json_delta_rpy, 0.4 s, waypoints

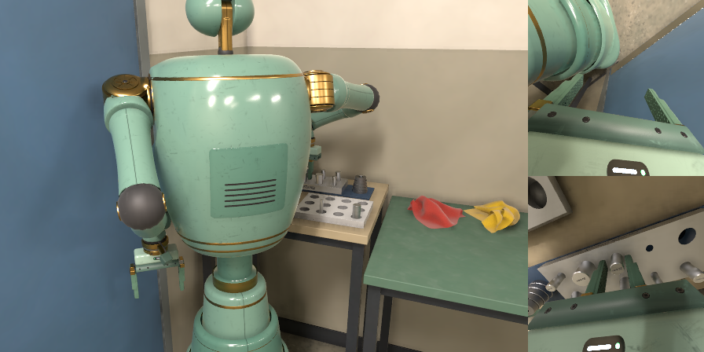R 460 -402 905, 0 0 -100, 72 70 0, 32. L 33 205 775, 0 0 -100, 0 100 0, 110. Base. Camera -1053 256 1448, 90 -29 -31, -31 -95 0

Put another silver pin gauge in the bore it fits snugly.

{"right": {"position": {"x": 0.6, "y": 0.5, "z": 12.9}, "rotation": {"roll": -0.1, "pitch": 0.0, "yaw": 0.0}}, "left": {"position": {"x": 0.0, "y": 0.1, "z": 0.0}}}
